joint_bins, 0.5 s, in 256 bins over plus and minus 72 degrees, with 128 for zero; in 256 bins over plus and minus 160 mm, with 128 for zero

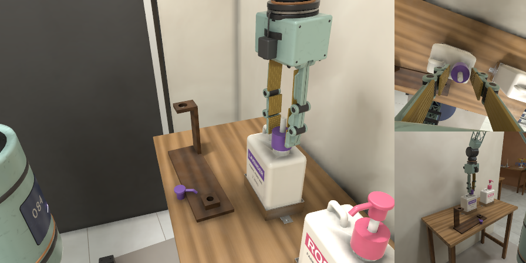R joints 6 35 116 0 29 164, 700 -68 225, 0 0 -100, 19 -98 0, 55. Torso joints 155. Camera 408 -598 578, 16 84 -51, 97 -23 -7

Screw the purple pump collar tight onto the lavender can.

128 128 128 128 127 49 80 128
